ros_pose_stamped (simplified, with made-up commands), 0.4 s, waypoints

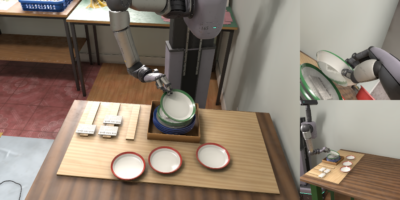R 378 -234 136, 70 41 -58, 50 29 82, 0, tips 13 35 103, 21 45 105, 6 46 106, -8 36 47. Base. Camera 1228 -450 796, -77 13 -62, 16 99 1
pose: {position: {x: 0.3782, y: -0.2343, z: 0.1364}, orientation: {x: 0.443, y: 0.770, z: 0.399, w: 0.228}}
gripper: {position: 0.0000}
thumb: {thumb_x: 0.0134, thumb_y: 0.0352, thumb_z: 0.1030}
index: {index_x: 0.0206, index_y: 0.0454, index_z: 0.1050}
middle: {middle_x: 0.0062, middle_y: 0.0456, middle_z: 0.1056}
ring: {ring_x: -0.0085, ring_y: 0.0358, ring_z: 0.0471}
base: {forward: 0.0000, left: 0.0000, turn_left: 0.000}

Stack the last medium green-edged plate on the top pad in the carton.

pose: {position: {x: 0.3719, y: -0.2378, z: 0.1064}, orientation: {x: 0.468, y: 0.814, z: 0.298, w: 0.170}}
thumb: {thumb_x: 0.0152, thumb_y: 0.0488, thumb_z: 0.0976}
index: {index_x: 0.0181, index_y: 0.0365, index_z: 0.1011}
middle: {middle_x: 0.0044, middle_y: 0.0335, middle_z: 0.0982}
ring: {ring_x: -0.0084, ring_y: 0.0354, ring_z: 0.0474}
